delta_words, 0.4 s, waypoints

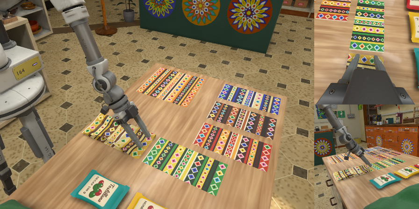R -47 614 565, 50 83 -27, -47 0 -88, 44. Camera 1368, 0 63 78, 100 0 0

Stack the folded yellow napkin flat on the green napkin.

R down 20 near 1 close 13
